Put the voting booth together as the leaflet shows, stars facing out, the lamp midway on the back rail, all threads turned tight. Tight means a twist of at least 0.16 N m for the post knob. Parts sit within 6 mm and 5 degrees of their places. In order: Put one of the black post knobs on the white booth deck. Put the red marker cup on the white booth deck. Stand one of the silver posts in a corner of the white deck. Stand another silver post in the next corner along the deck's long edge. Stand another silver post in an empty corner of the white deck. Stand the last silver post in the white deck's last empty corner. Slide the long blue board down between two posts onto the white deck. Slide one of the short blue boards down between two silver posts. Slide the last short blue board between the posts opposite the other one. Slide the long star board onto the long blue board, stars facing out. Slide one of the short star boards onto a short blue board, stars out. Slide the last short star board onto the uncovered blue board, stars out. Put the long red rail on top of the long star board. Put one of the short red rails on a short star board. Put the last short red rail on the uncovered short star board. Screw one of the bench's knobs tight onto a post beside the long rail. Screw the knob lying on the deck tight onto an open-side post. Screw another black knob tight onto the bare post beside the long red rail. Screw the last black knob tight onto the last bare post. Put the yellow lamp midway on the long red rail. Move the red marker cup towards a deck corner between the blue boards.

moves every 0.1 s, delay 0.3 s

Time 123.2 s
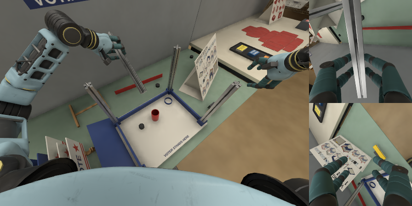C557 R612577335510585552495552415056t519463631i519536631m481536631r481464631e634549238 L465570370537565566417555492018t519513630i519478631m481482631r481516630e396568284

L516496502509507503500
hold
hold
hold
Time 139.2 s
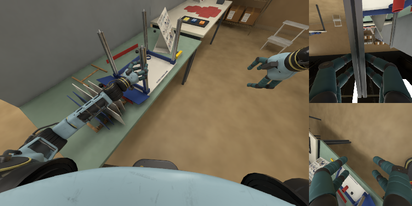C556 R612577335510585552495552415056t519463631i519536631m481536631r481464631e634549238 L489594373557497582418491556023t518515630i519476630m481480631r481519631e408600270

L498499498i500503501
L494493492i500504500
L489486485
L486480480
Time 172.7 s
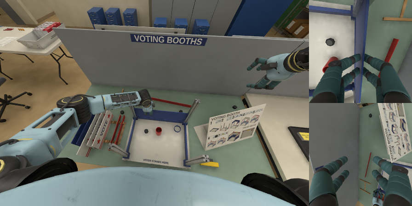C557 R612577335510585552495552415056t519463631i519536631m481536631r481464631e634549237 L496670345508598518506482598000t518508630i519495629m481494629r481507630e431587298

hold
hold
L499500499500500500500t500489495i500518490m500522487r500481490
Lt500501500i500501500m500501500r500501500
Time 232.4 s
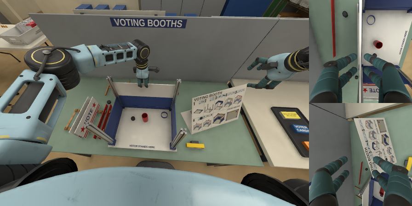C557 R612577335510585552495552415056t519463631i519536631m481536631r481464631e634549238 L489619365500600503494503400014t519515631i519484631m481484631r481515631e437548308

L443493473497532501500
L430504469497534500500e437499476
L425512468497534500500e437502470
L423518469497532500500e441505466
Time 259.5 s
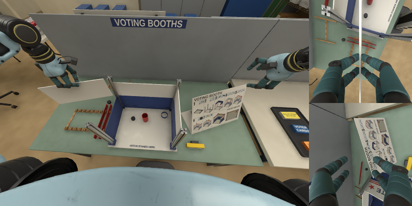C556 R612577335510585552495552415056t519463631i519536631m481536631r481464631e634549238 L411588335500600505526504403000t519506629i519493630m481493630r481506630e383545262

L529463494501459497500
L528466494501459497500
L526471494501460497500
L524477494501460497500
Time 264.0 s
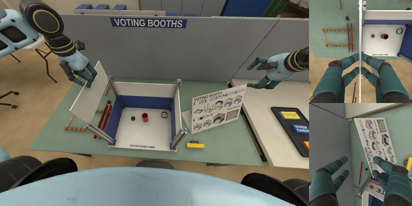C556 R612577335510585552495552415056t519463631i519536631m481536631r481464631e634549238 L435581330497600501600503494000t519506630i519493630m481493630r481506630e388538272

L500500500
L499501500500500500500
L499502500500499500500
L499504500
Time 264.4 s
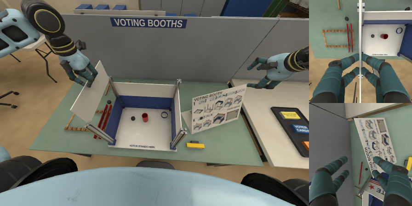C556 R612577335510585552495552415056t519463631i519536631m481536631r481464631e634549238 L435581331497600501600503493000t519506630i519493630m481493630r481506630e388538272

L499504500
L499504499
hold
hold
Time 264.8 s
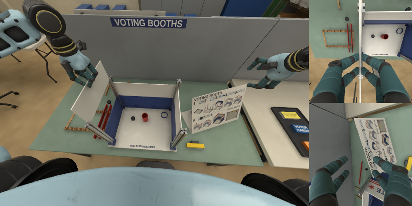C556 R612577335510585552495552415056t519463631i519536631m481536631r481464631e634549238 L435582331497600500600503494000t519506630i519493630m481493630r481506630e388538272

hold
hold
hold
L500509499
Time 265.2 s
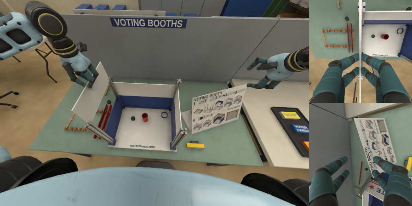C556 R612577335510585552495552415056t519463631i519536631m481536631r481464631e634549238 L435583331497600500600503494000t519506630i519493630m481493630r481506630e388538272

L500520499
L499532499499500500500
L499540499e499507501
L499548499
L499554498
L500556498
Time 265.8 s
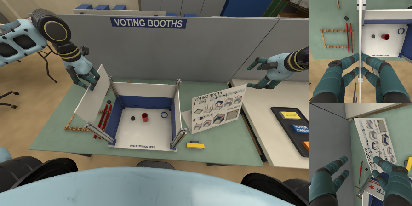C556 R612577335510585552495552415056t519463631i519536631m481536631r481464631e634549238 L435586331497600500600503494000t519506630i519493630m481493630r481506630e388540272

L500554498
L500545498
L500535498
L499526498t500478487m500538468
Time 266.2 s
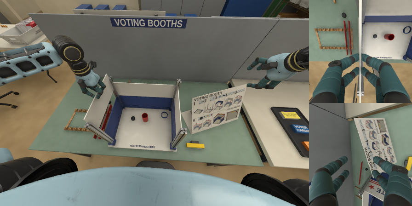C556 R612577335510585552495552415056t519463631i519536631m481536631r481464631e634549238 L435604331497600499600503494000t519506630i519493630m481493630r481506630e387543273

L499518498
L500511498
hold
hold
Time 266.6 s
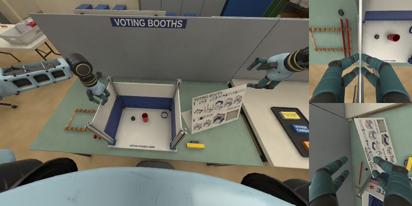C556 R612577335510585552495552415056t519463631i519536631m481536631r481464631e634549238 L435618331497600499600503494000t519506630i519493630m481493630r481506630e388546274

hold
hold
Lt500489494i500521488m500522487r500479488
Lt500501500i500501500m500499500r500499500
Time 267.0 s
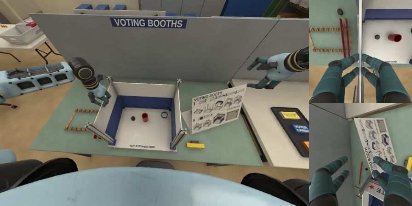C556 R612577335510585552495552415056t519463631i519536631m481536631r481464631e634549238 L435620331497600500600503494000t519506630i519493630m481493630r481506630e388547275

Lt500502500i500498500m500498500r500502500
Lt500504500i500496500m500496500r500504500
Lt500509501i500491500m500491500r500510500
Lt500510501i500490500m500490500r500511500
L499500499t500507501i500493500m500493500r500508500
Lr500503500
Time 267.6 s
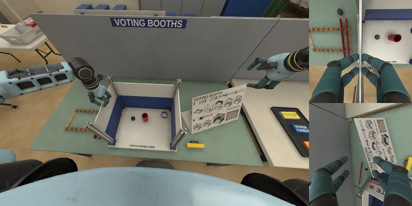C556 R612577335510585552495552415056t519463631i519536631m481536631r481464631e634549238 L435620331497600500600503494003t519509630i519490631m481490631r481509631e388547275

Li500499500
hold
L500495499
L500486499e500493499
L500477499
L500471499
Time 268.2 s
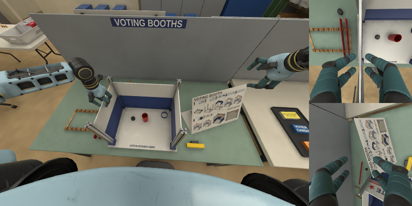C556 R612577335510585552495552415056t519463631i519536631m481536631r481464631e634549238 L435621331497600499600503494020t519518631i519482631m481482631r481518631e388547275

L500470500500502500500
L501473501500504500500
L501480502500505499500
hold
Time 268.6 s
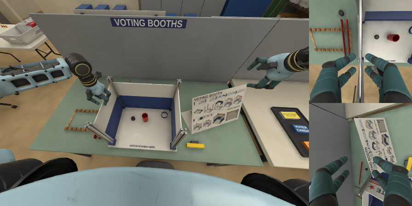C556 R612577335510585552495552415056t519463631i519536631m481536631r481464631e634549238 L435616331497600500600503494020t519518631i519482631m481482631r481518631e388545274

L500495500500502500500
hold
hold
hold
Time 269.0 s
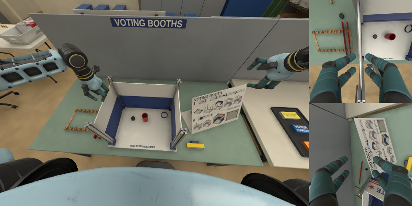C556 R612577335510585552495552415056t519463631i519536631m481536631r481464631e634549238 L435608332498600500599502489020t519518631i519482631m481482631r481518631e387544273

hold
B506498494
B515495485
B526490473
B536486463
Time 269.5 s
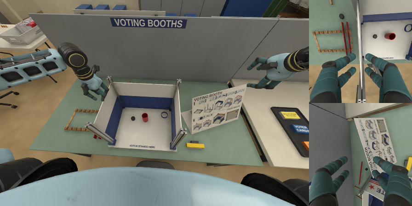C556 R612577335510585552495552415056t519463631i519536631m481536631r481464631e634549238 L435607332497600500599503489020t519518631i519482631m481482631r481518631e388544273

B544483455
B550481450
B552480447
B553480446
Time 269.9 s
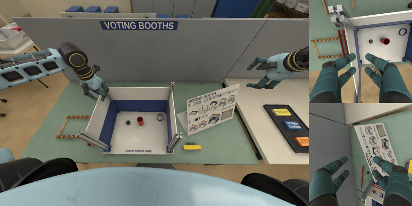C556 R612576336511585552495553415056t519463631i519536631m481536631r481464631e635549240 L436608333498600500599502489020t519518631i519482631m481482631r481518631e389544275

B550480448
B546482452
B539485460
B531489469
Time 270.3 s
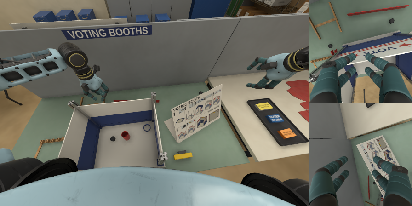C557 R612577335510585552495552415056t519463631i519536631m481536631r481464631e634549237 L435608332497600500599503489020t519518631i519482631m481482631r481518631e388544273

B521492479
hold
hold
hold
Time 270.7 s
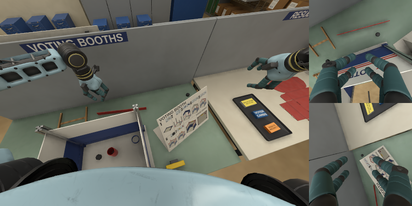C557 R612577335510585552495552415056t519463631i519536631m481536631r481464631e633549236 L435608331497600500599503489020t519518631i519482631m481482631r481518631e386544272

hold
hold
hold
hold
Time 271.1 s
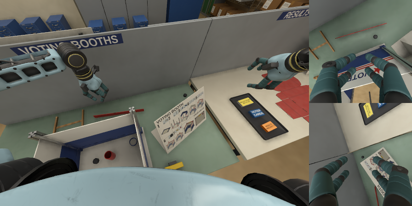C556 R612577335510585552495553415056t519463631i519536631m481536631r481464631e634550238 L435607331497600500599503489020t519518631i519482631m481482631r481518631e387544273

hold
hold
hold
hold
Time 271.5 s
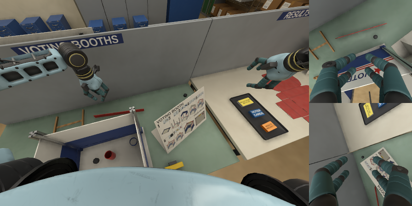C557 R612577335510585552495552415056t519463631i519536631m481536631r481464631e634549238 L435608332497600500599503489020t519518631i519482631m481482631r481518631e387544273

hold
hold
hold
L502502505500508499500
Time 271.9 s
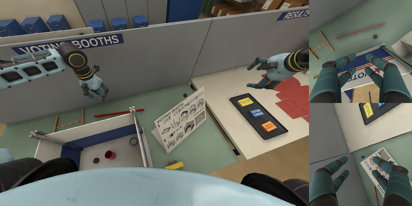C556 R612577335510585552495553415056t519463631i519536631m481536631r481464631e634549238 L435607332497600500599503489020t519518631i519482631m481482631r481518631e388544274

L504508513500517498500
L506526523500528498500
L507546529500535498500
L504565531501539498500
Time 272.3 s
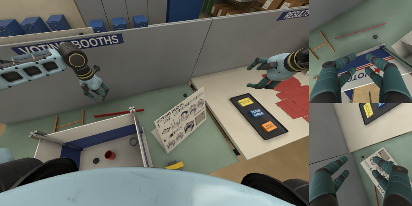C556 R612577335510585552495552415056t519463631i519536631m481536631r481464631e634549238 L435608332497600500599503487020t519518631i519482631m481482631r481518631e388544274

L501576530501540498500e522521530
L497582526501541498500e524525531
L495585522502541499500
L493587518502541500500
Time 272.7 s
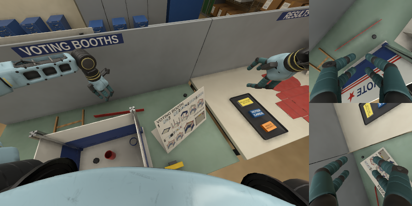C556 R612577335510585552495552415056t519463631i519536631m481536631r481464631e634549238 L437619341500600499589500455020t519518631i519482631m481482631r481518631e392546282

L491587515502540500500
L491583510502538500500
L491575506502534500500e531543513
L493562503502527500500
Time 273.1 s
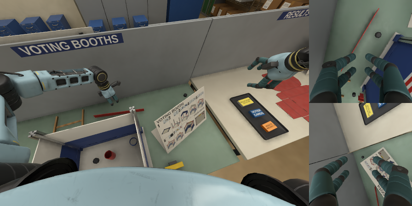C557 R612577335510585552495553415056t519463631i519536631m481536631r481464631e634549238 L437646349501600499561498421020t519518631i519482631m481482631r481518631e401555291

L494548500502520501500
L497530499
hold
L499505499501502500500
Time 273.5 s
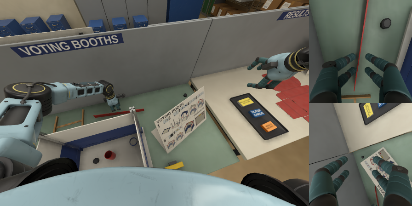C557 R612577335510585552495552415056t519463631i519536631m481536631r481464631e634549237 L434668352501600498530498405020t519518631i519482631m481482631r481518631e411569296

hold
hold
hold
hold
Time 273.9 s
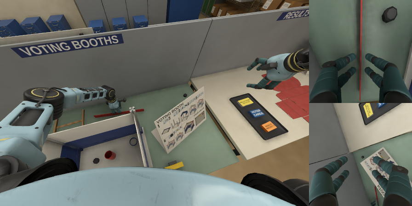C557 R612577335510585552495552415056t519463631i519536631m481536631r481464631e634549238 L433679352500600500517500401020t519518631i519482631m481482631r481518631e414574296

hold
L500508499501500500500
L499516499
L499523498
L499523499501500500500
L500519499
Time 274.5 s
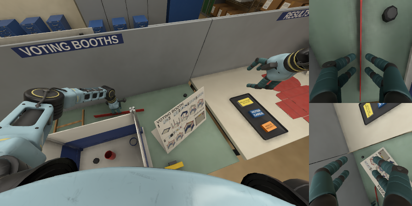C557 R612577335510585552495552415056t519463631i519536631m481536631r481464631e634549238 L433679352500600500516500401020t519518631i519482631m481482631r481518631e414575296

L500514499
L499509498
hold
hold
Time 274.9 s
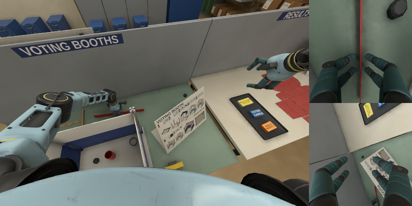C557 R612577335510585552495552415056t519463631i519536631m481536631r481464631e634549238 L433687352500600500517500401020t519518631i519482631m481482631r481518631e419581296

L500500499
hold
hold
Lt500495500i500504500m500504500r500495500
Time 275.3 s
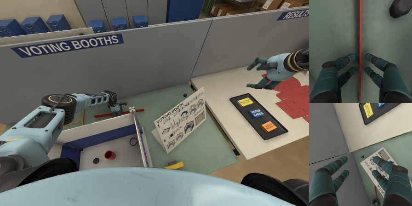C557 R612577335510585552495552415056t519463631i519536631m481536631r481464631e634549238 L433689352500600501517501401020t519518631i519482631m481482631r481518631e420583296

hold
Lt500495500m500504500
Lt500495500i500504500m500504500r500495500
Lt500495500i500504500m500504500r500495500
Lt500495500m500504500r500495500
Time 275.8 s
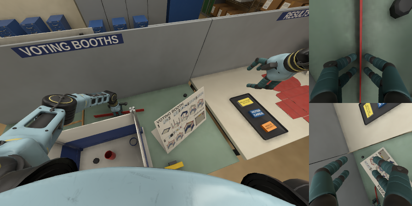C557 R612577335510585552495552415056t519463631i519536631m481536631r481464631e634549238 L433689352500600501516501401013t519514631i519485631m481485631r481515631e420583296

Lt500495500i500504500m500504500r500495500
Lt500495500i500504500m500504500r500495500
Lt500498500i500504500m500504500r500495500
Lt500495497i500507497m500507497r500493497
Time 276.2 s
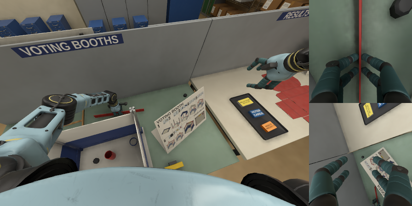C557 R612577335510585552495552415056t519463631i519536631m481536631r481464631e634549238 L433689352500600501516501401004t519509631i519488631m481489631r481510631e420583296

Lt500484491i500523487m500523487r500478486
Lt500475484i500535475m500535475r500466474
Lt500474482i500537471m500537471r500464470
Lt500475483
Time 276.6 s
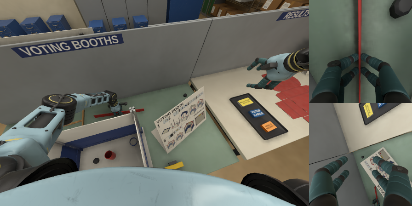C556 R612577335510585552495552415056t519463631i519536631m481536631r481464631e634549238 L433689352500600501516501401000t519507631i519490631m481490631r481507631e420583296

L499490499
L499475499r500465472
L503458499500501500500t500476484e476467503
L510445498500502500500e474459503
L522437498499504500500e480457504
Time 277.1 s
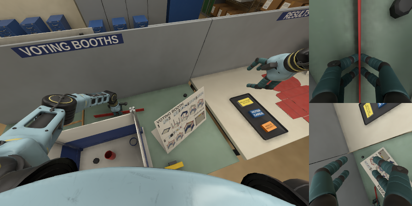C557 R612577335510585552495552415056t519463631i519536631m481536631r481464631e634549238 L433689352500600501516501401000t519505630i519492630m481492630r481505630e420582296

L536433499499506499500
L547431501498507499500
L552430503498507499500
L554430505498506499500e512468511
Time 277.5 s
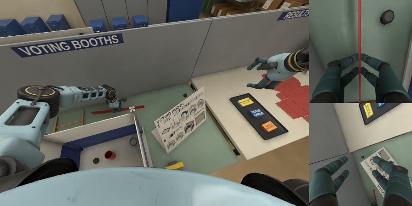C557 R612577335510585552495552415056t519463631i519536631m481536631r481464631e634549238 L436674352500600502515502401000t519505630i519492630m481492630r481505630e412570296

L553429507499506499500
L552428508499505499500
L550426509499505499500
L548425510499504499500
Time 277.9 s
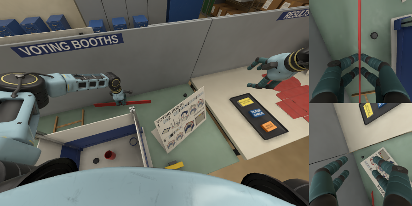C557 R612577335510585552495552415056t519463631i519536631m481536631r481464631e634549238 L451652353501600501507500400000t519505630i519492630m481492630r481505630e411559298

L546425511499504499500e529471511
L544425513500504498500e533470511
L543424514500504498500
L540426514500504498500
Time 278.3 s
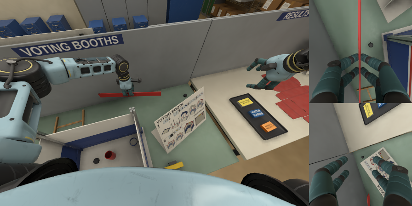C557 R612578335510585552495552415056t519463631i519536631m481536631r481464631e634549237 L467629356501600500502500400000t519505630i519492630m481492630r481505630e417551302

L537431513500503498500
L532444512500503498500
L526461511500503498500
L518477508
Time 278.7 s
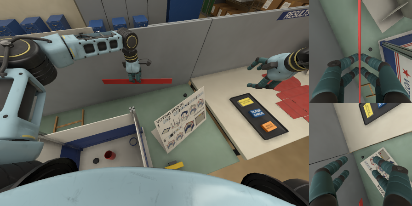C557 R612577335510585552495552415056t519463631i519536631m481536631r481464631e634549238 L481604361503600500498500400000t519505630i519492630m481492630r481505630e427540305

hold
hold
hold
L498499499501500500500
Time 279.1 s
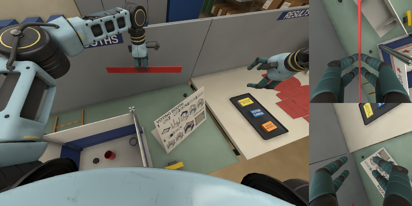C557 R612577335510585552495552415056t519463631i519536631m481536631r481464631e633549238 L490590365505600499495499400000t519505630i519492630m481492630r481505630e438537307

hold
B499500501
B493502507
L499499498 B481506519
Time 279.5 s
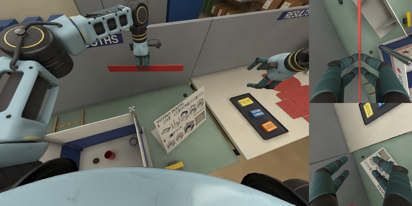C557 R612577335510585552495552415056t519463631i519536631m481536631r481464631e634549238 L492588366505600499494500400000t519505630i519492630m481492630r481505630e439536307

B467510534
B455513546
Lt500477485m500537471 B447515555
B441516561
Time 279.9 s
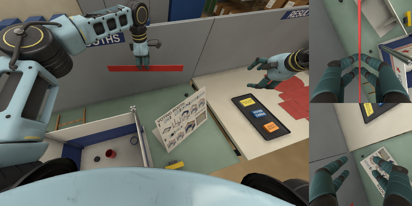C557 R611578334510585551495552415056t519463631i519536631m481536631r481464631e632549235 L491589365504600499494499400000t519505630i519492630m481492630r481505630e437536305

B439516563
B440516561
B446515556
B455512547
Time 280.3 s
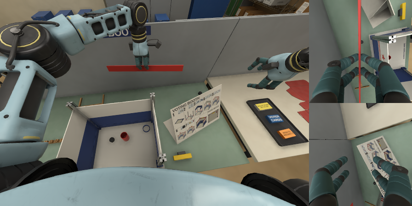C557 R612576334511585552495553415056t519463631i519536631m481536631r481464631e634549237 L492588365505600500494500400000t519505630i519492630m481492630r481505630e439536307

B467509535
B480506521
hold
hold
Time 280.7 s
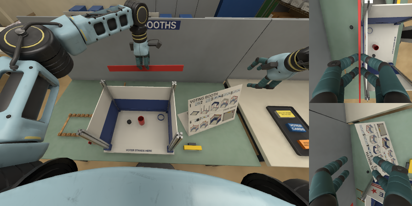C556 R612576336511585552495553415056t519463631i519536631m481536631r481464631e635549239 L492588366505600500494500400000t519505630i519492630m481492630r481505630e440536308

hold
hold
hold
hold
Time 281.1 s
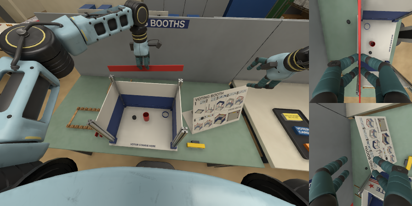C556 R612577336510585552495552415056t519463631i519536631m481536631r481464631e634549239 L492588366505600500494500400000t519505630i519492630m481492630r481505630e440537308

hold
hold
hold
hold
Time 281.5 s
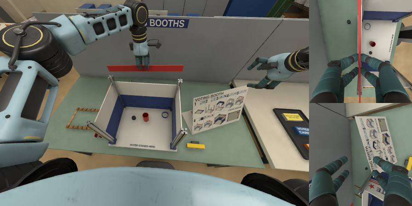C556 R612577335510585552495553415056t519463631i519536631m481536631r481464631e634549238 L492588366505600500494500400000t519505630i519492630m481492630r481505630e439536307

hold
hold
L500506498
L502513500500501500500
